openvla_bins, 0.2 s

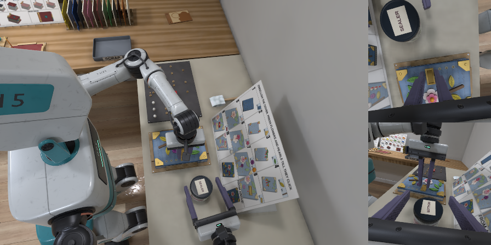R 64 223 799, -27 -65 71, 96 -22 16, 105. L -1 127 900, -3 49 87, -99 12 -11, 25. Base. Camera 898, 3 -49 -87

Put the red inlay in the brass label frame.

128 128 128 128 128 128 208 126 103 129 128 128 128 46 128 128 128
